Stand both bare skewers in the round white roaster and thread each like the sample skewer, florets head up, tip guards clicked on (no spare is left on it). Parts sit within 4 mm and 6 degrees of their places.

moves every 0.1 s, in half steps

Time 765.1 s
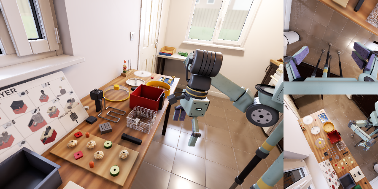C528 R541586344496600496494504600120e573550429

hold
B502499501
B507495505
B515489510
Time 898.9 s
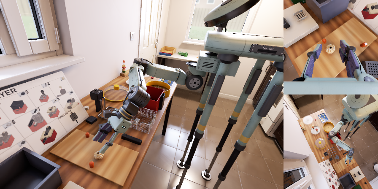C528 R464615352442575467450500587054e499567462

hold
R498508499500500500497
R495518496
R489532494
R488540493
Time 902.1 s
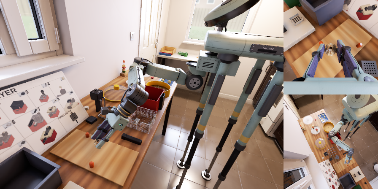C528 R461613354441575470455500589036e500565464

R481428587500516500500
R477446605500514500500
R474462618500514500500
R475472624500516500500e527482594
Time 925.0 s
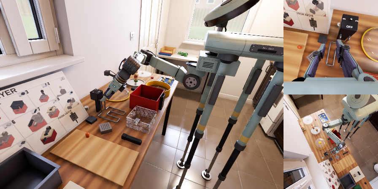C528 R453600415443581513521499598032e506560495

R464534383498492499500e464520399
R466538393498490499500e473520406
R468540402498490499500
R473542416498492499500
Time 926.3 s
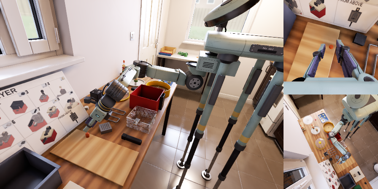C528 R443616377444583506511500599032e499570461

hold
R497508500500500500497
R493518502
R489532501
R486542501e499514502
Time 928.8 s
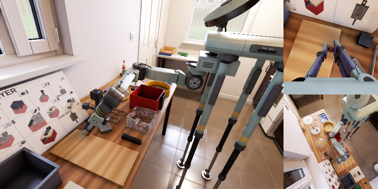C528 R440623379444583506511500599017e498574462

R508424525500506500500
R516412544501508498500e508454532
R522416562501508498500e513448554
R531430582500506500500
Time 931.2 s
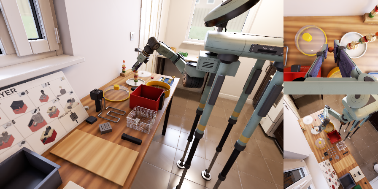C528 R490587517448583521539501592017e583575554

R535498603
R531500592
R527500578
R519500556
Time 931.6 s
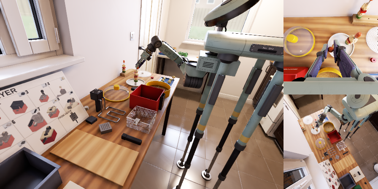C528 R496587535448583521539501592017e597583554

R511500537
R505500519
R504500511
hold
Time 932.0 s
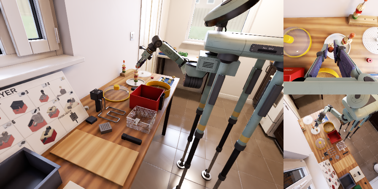C528 R497587541448583522540501592017e600585554

hold
hold
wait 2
R489502504
R480504509e489490501
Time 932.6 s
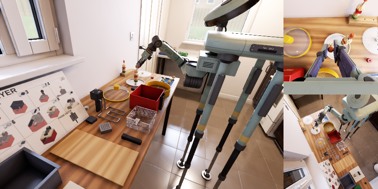C528 R497587541448583522540501592017e600585554

R478512511
R485520506
R492524504
R497524500
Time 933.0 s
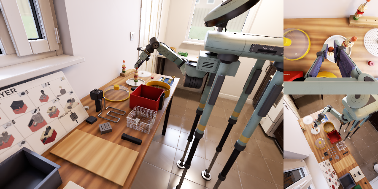C528 R493591543448583522540501592017e598586554

R500524500
R500520500
R500518500
R500524500
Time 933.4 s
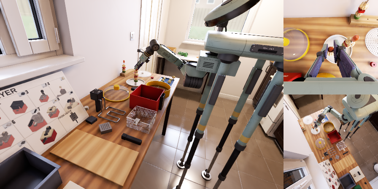C528 R493594543447582522540501592017e599589554

R500524500
R497524500
R497524500
hold
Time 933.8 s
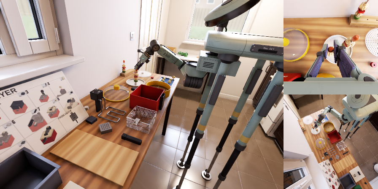C528 R493594542447582523540501592017e600589554

hold
R497516500
R497508500
R499500502
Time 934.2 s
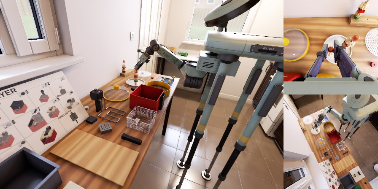C528 R493594543448582522540500592017e599589554

R500494500
hold
hold
R500498500
hold
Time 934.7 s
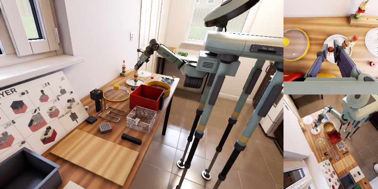C528 R493593543448583522540501592017e599588554

hold
R500502500
R500506500500500500510
R501506498
hold
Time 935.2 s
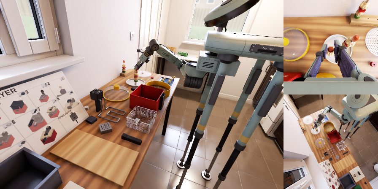C528 R493594543448583522540501592023e599589554

hold
hold
hold
R504492498500500500518
R512480494
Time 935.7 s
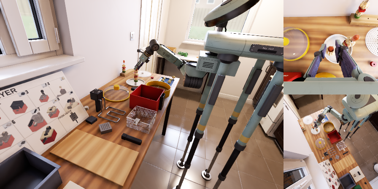C528 R493594542448583522540501592028e599588554

R524464489
R535448485e517466498
R546434481e524458496
R550426479e533438491
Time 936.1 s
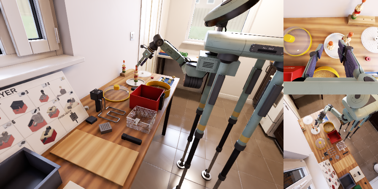C528 R501583539448583522540501592045e603582554

R548428479e541432487
R539440480e531444487
R529458487
R516476493
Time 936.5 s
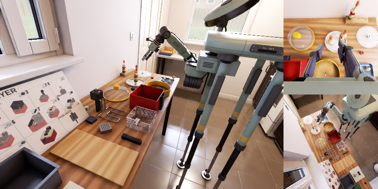C528 R509570535448583522540500592045e609571551

R507488498
hold
hold
hold
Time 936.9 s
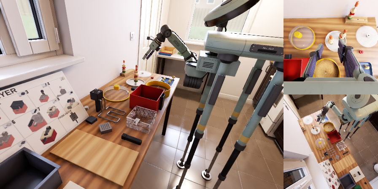C528 R511568535448583522540501592045e610570551

hold
hold
hold
hold
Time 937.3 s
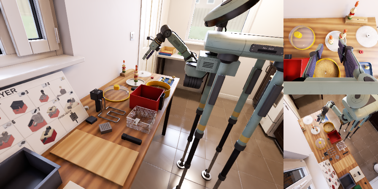C528 R511568535448583522540501592045e610570551

hold
hold
hold
hold
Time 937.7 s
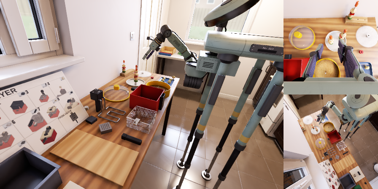C528 R511568535448583522540501592045e610570551

done
